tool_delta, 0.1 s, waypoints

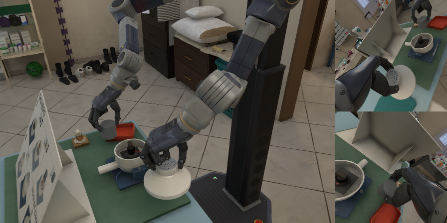R -229 538 812, 0 100 0, -88 0 -48, 45, tips 15 17 124, 23 77 125, 6 77 125, -10 42 56, -22 42 51. L -19 460 515, 0 100 0, 99 0 -11, 48, tips 15 -13 124, 23 -76 126, 6 -77 126, -10 -43 56, -22 -41 51. Base. Camera 666, -2 52 86, 100 3 0

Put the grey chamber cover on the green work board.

R498501566500500500486t502521496i499490499m500490498r500499501l501499501 L499500500500501500485t502475495i499513498m500514497r500501500l500500500 B500500500
